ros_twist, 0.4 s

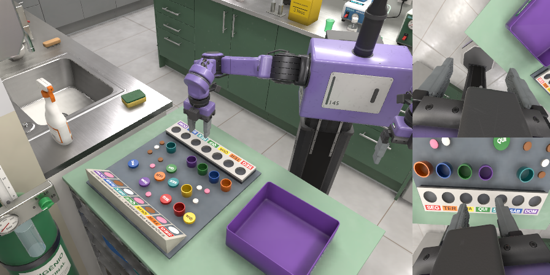R 296 -513 1053, -1 0 -100, -32 -95 0, 48. L 486 44 1206, 0 0 -100, 0 -100 0, 94. Base. Camera 1191 -340 1845, -73 -12 -67, -17 98 1

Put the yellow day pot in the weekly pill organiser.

right_twist: {linear: {x: 0.204, y: -0.020, z: -0.043}, angular: {x: -0.01, y: -0.01, z: 0.61}}
right_gripper: {position: 0.048}
left_twist: {linear: {x: 0.000, y: 0.000, z: 0.000}, angular: {x: 0.00, y: 0.00, z: 0.00}}
left_gripper: {position: 0.094}
cmd_vel: {linear: {x: 0.000, y: 0.000}, angular: {z: 0.000}}
